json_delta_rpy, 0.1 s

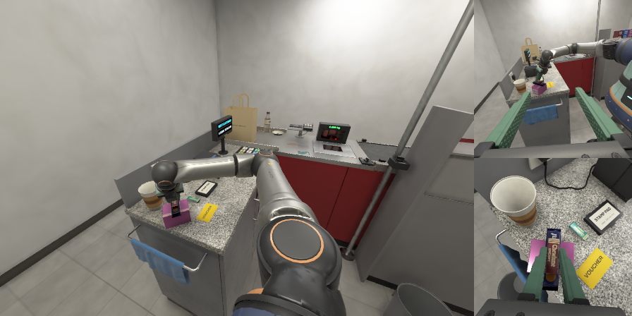R 485 -433 107, 40 -38 -84, -70 -71 -1, 21. L 427 90 312, -14 -98 -17, -99 14 -2, 80. Camera 75 -85 529, 34 -82 -45, -92 -38 0

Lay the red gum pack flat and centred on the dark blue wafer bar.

{"right": {"position": {"x": 0.1, "y": -0.2, "z": -0.8}, "grip": 0.24}}
